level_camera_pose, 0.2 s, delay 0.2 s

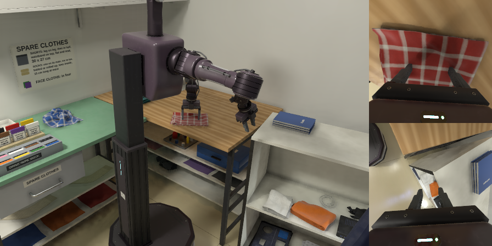R 349 690 1406, 33 91 26, 70 -42 57, 40. L 58 845 1837, -1 100 0, 100 1 -1, 94. Base. Camera 1661, 1 43 90, 100 -2 0
R587673601533591526570458557040 L514711709499600500600501499094 B500500500

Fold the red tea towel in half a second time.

L522711705500600500598500518094
